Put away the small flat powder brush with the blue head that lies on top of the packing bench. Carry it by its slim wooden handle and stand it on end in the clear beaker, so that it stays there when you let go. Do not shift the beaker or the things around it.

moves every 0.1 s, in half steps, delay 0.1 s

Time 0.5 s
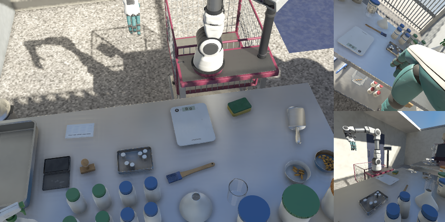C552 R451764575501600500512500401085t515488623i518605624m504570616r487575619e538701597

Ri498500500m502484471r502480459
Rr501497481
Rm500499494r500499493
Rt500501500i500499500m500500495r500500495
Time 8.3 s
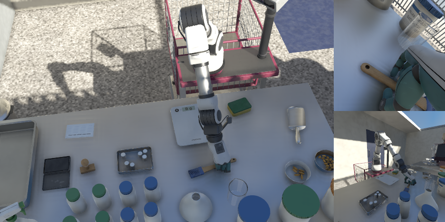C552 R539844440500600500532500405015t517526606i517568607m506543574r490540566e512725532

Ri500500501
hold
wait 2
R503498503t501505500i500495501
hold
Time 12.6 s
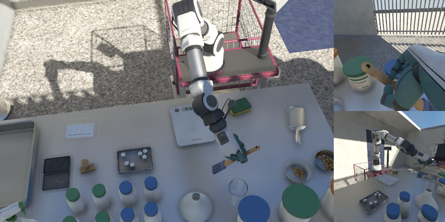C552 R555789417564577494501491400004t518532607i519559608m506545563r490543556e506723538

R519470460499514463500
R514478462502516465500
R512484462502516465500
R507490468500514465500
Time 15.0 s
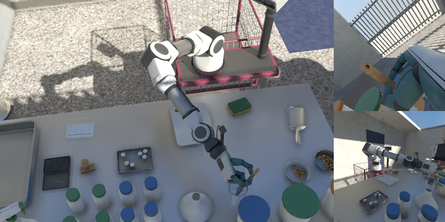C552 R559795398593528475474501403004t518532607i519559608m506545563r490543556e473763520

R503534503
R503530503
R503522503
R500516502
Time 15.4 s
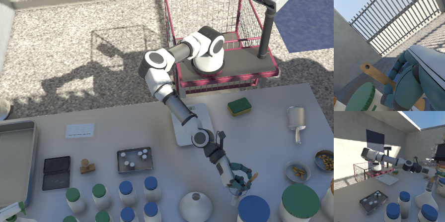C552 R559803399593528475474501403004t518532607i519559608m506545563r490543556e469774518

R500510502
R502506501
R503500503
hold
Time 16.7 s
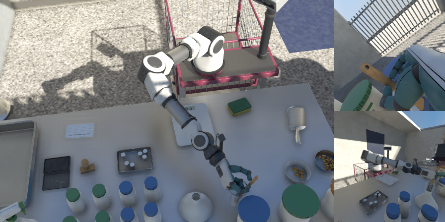C552 R559806399593528475474501403010t518529607i518562607m506545563r490543556e468777518

Rm500500506r500497506
R499496502t499491500i499511500m500500506r500497507
R491492506t497485508i498518509m500500506r500499505
R480486509t496484510i498515509m500499505r500500504
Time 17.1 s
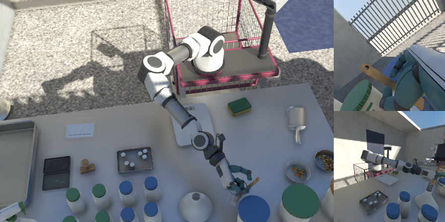C552 R559806399593528476474501403015t518526607i517568608m506544569r490540562e468777518

R466480512t497488508i499508506
R452470515t497494504i499504503
R443458518
R437444519t501499500e512410542
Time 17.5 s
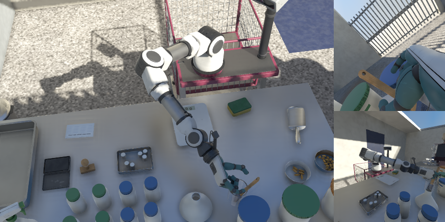C552 R552803401593528475474501403040t514509617i515584617m506543574r490540566e466771522

R441436518e522406542
R444432515e525418537
R456440515t501500500
R468450512
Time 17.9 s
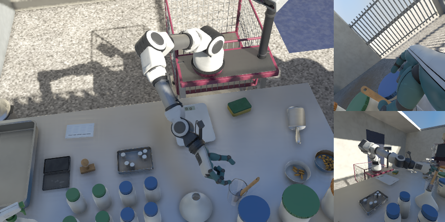C552 R539791404593528475474501403041t515508617i515585619m506543574r490540566e469753531

R481466509
R489478505
hold
hold
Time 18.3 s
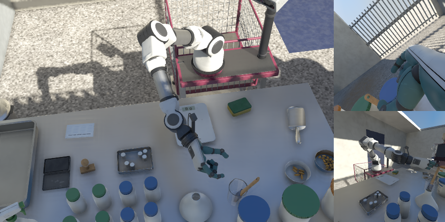C552 R534784405593528475474501403041t515508617i515585619m506543574r490540566e472746535

hold
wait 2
R505498503
hold
hold
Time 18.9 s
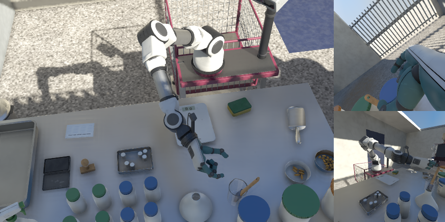C552 R534784405593528476474501403041t515508617i515585619m506543574r490540566e472746535

hold
hold
hold
hold
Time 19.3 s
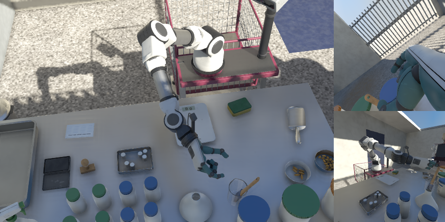C552 R534784405593528476474501403041t515508617i515585619m506543574r490540566e472746535

hold
hold
hold
hold
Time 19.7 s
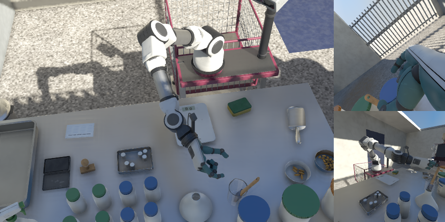C552 R534784405593528476474501403041t515508617i515585619m506543574r490540566e472746535

done
